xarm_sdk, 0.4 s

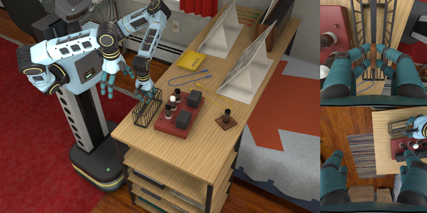R 458 -137 1198, 0 0 -100, 0 100 0, 112, tips 19 -66 131, 19 66 131, -19 66 131, -19 -66 131. L 408 64 917, 1 0 -100, -98 -19 -1, 6, tips 19 11 130, 19 -12 131, -19 -11 131, -19 11 131. Base. Camera 1131 -704 1969, -44 53 -73, 81 59 -6
right.set_servo_cartesian([458.2, -137.3, 1197.5, -179.9, 0.0, -179.9])
right.set_gripper_position(850)
right.move_thumb(18.6, -65.9, 131.2)
right.move_index(18.6, 65.7, 131.2)
right.move_middle(-18.6, 65.7, 131.2)
right.move_ring(-18.6, -65.7, 131.2)
left.set_servo_cartesian([408.1, 64.3, 917.1, -179.7, 0.2, -79.2])
left.set_gripper_position(47)
left.move_thumb(18.6, 10.6, 130.4)
left.move_index(18.6, -11.8, 131.4)
left.move_middle(-18.6, -11.4, 131.3)
left.move_ring(-18.6, 11.0, 130.7)
base.move(0.0, 0.0, 0.0)

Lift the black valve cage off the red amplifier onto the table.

right.set_servo_cartesian([459.3, -137.0, 1197.3, -179.9, -0.2, -179.9])
left.set_servo_cartesian([409.0, 64.8, 915.7, -179.8, 0.1, -79.3])
left.set_gripper_position(308)
left.move_thumb(18.6, 29.9, 130.6)
left.move_index(18.6, -29.4, 130.6)
left.move_middle(-18.6, -29.5, 131.0)
left.move_ring(-18.6, 30.4, 130.9)
base.move(-0.1, 0.0, 0.0)
